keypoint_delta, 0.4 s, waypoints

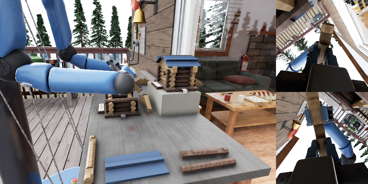R -74 145 702, -14 7 99, -69 71 -15, 22. L -33 191 731, 28 8 -96, 69 -71 14, 22. Base. Camera 362, 1 31 95, 100 -2 0

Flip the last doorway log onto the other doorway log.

R500499498509491502490511498 L500500500484515497515484503 B500500500
